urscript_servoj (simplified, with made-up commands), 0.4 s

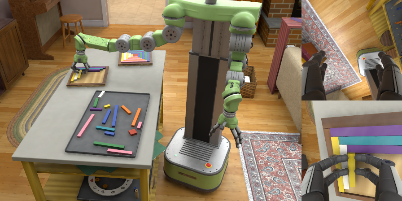R joints 80 62 6 28 150 105 -50, 205 -851 826, 8 -15 -99, -44 88 -16, 12, tips 18 -14 129, 18 14 130, -18 14 130, -18 -14 130. L joints 8 -25 92 45 58 -145 129, 473 256 833, 0 1 -100, -19 -98 -1, 126, tips 18 74 147, 18 -74 147, -18 -74 147, -18 74 147. Torso joints 604. Base. Camera 1644 415 1848, -74 -36 -57, -43 90 -2
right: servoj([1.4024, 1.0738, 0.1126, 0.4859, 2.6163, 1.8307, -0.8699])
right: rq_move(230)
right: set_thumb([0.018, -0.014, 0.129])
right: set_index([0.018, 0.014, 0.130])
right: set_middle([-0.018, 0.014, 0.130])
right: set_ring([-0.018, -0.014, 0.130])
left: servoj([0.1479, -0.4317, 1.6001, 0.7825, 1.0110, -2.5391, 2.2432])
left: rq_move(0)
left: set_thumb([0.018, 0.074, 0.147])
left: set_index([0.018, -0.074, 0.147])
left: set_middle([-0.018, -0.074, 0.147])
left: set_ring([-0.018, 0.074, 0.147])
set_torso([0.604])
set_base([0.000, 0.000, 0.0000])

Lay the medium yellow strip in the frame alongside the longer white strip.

right: servoj([1.4130, 1.1030, 0.0892, 0.4652, 2.6281, 1.8094, -0.8728])
right: rq_move(255)
right: set_thumb([0.018, -0.011, 0.128])
right: set_index([0.018, 0.007, 0.126])
right: set_middle([-0.018, 0.006, 0.126])
right: set_ring([-0.018, -0.006, 0.125])
left: servoj([0.1473, -0.4340, 1.6020, 0.7836, 1.0112, -2.5397, 2.2443])
set_base([0.000, 0.000, -0.0002])
